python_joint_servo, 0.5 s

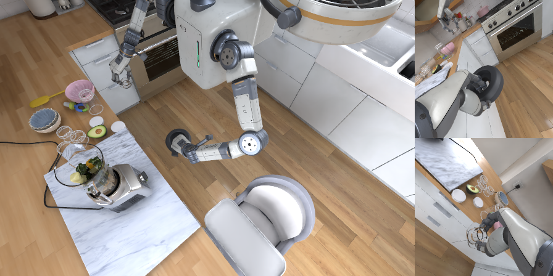R joints 97 111 -140 133 -164 37 -129, 284 -339 1061, 3 -15 -99, 100 10 1, 29, tips 14 23 124, 23 68 125, 7 66 125, -10 43 55, -22 42 51. L joints 23 50 -76 92 105 -35 -81, 238 90 908, -14 -17 -98, -5 99 -16, 18, tips 15 -31 124, 24 -64 124, 7 -63 124, -10 -43 56, -22 -42 51. Torso joints 812. Camera 478 535 1825, -34 -38 -86, -77 64 1
right.servo_j([1.689, 1.938, -2.437, 2.328, -2.867, 0.640, -2.250])
right.gripper.move(0.029)
right.move_thumb(0.014, 0.023, 0.124)
right.move_index(0.023, 0.068, 0.125)
right.move_middle(0.007, 0.066, 0.125)
right.move_ring(-0.010, 0.043, 0.055)
right.move_little(-0.022, 0.042, 0.051)
left.servo_j([0.405, 0.873, -1.334, 1.599, 1.840, -0.607, -1.413])
left.gripper.move(0.018)
left.move_thumb(0.015, -0.031, 0.124)
left.move_index(0.024, -0.064, 0.124)
left.move_middle(0.007, -0.063, 0.124)
left.move_ring(-0.010, -0.043, 0.056)
left.move_little(-0.022, -0.042, 0.051)
torso.move(0.812)

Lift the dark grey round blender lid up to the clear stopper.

right.gripper.move(0.014)
right.move_thumb(0.017, 0.046, 0.118)
right.move_index(0.021, 0.053, 0.121)
right.move_middle(0.006, 0.059, 0.123)
right.move_little(-0.021, 0.041, 0.051)
left.servo_j([0.441, 1.191, -1.200, 1.738, 2.014, -0.771, -1.330])
left.gripper.move(0.003)
left.move_thumb(0.018, -0.060, 0.111)
left.move_index(0.022, -0.049, 0.119)
left.move_middle(0.005, -0.049, 0.118)
